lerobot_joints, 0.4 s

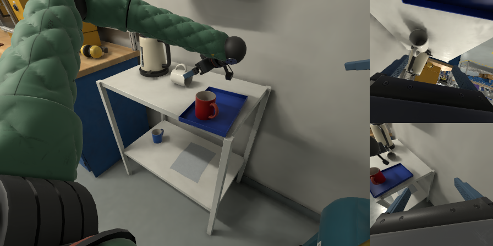R joints 65 35 -38 117 -117 72 -2, 796 -61 294, 62 64 -46, 78 -53 32, 110. L joints 124 50 -129 111 -116 109 -41, 762 455 145, 17 81 -57, -99 11 -13, 110. Torso joints 562. Camera 132 52 453, 63 46 -63, 59 -81 0
{"right_j1.pos": 65.1, "right_j2.pos": 35.3, "right_j3.pos": -37.7, "right_j4.pos": 116.7, "right_j5.pos": -117.1, "right_j6.pos": 72.3, "right_j7.pos": -1.9, "right_grip.pos": 100, "left_j1.pos": 123.7, "left_j2.pos": 49.6, "left_j3.pos": -129.4, "left_j4.pos": 111.2, "left_j5.pos": -116.1, "left_j6.pos": 108.6, "left_j7.pos": -40.7, "left_grip.pos": 100, "t1.pos": 562.3}

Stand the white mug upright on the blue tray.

{"right_j1.pos": 65.1, "right_j2.pos": 35.3, "right_j3.pos": -37.6, "right_j4.pos": 116.9, "right_j5.pos": -117.1, "right_j6.pos": 72.4, "right_j7.pos": -1.8, "right_grip.pos": 100, "left_j1.pos": 118.5, "left_j2.pos": 47.0, "left_j3.pos": -128.8, "left_j4.pos": 99.5, "left_j5.pos": -119.0, "left_j6.pos": 105.9, "left_j7.pos": -39.4, "left_grip.pos": 100, "t1.pos": 562.0}
